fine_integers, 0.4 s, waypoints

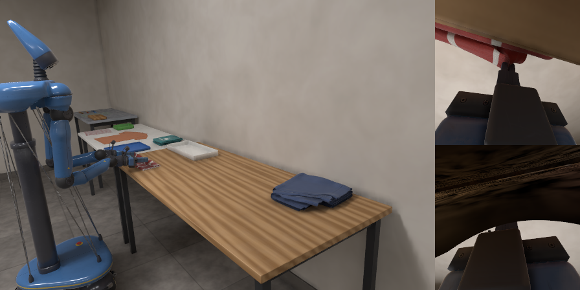R 546 -122 57, 99 -7 -14, 7 100 0, 1. L 522 90 57, 98 5 -18, -7 99 -10, 2. Base. Camera -123 -2041 628, 53 81 -24, 83 -56 -5
54600,-12154,5682,671,17125,-516,137,52206,8993,5750,-1408,17414,-363,213,0,0,0

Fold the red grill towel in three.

54211,-12196,6616,579,15905,-609,3536,51764,9115,6781,-1160,16192,-501,3513,11,-8,-1
